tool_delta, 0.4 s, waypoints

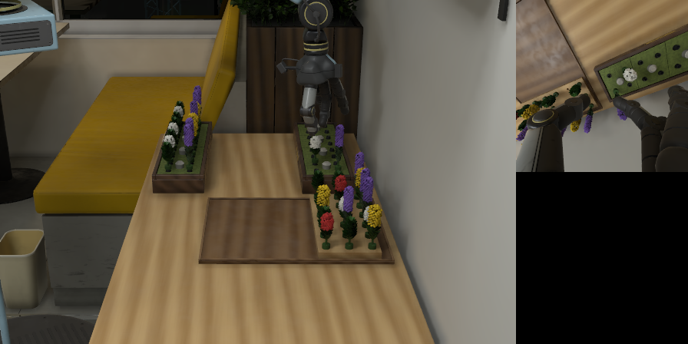R 152 587 1687, 6 100 -3, 45 0 89, 40, tips 0 -33 176, 30 114 165, 0 30 178, -30 112 167. Base. Camera 780, 0 39 92, 100 0 0

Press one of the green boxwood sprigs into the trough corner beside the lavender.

R467424501500492500501t500500500i500510492m500499500r500512491 B500500500
